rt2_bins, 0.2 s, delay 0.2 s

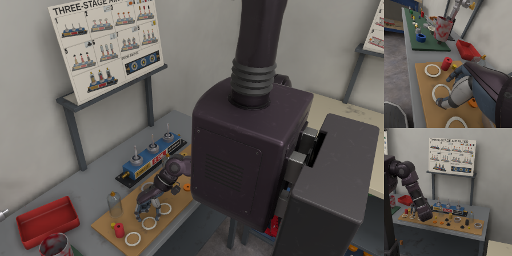R 349 -55 47, -19 25 -95, 79 62 1, 28, tips 13 11 105, 13 66 106, 5 36 61, -8 34 54, -18 33 49. Base. Camera -91 410 852, 42 -70 -58, -85 -53 2

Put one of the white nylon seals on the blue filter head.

0 128 128 128 128 128 128 127 128 128 128 128 128 128 128 128 128 128 128 128 128 128 128 128 128 128
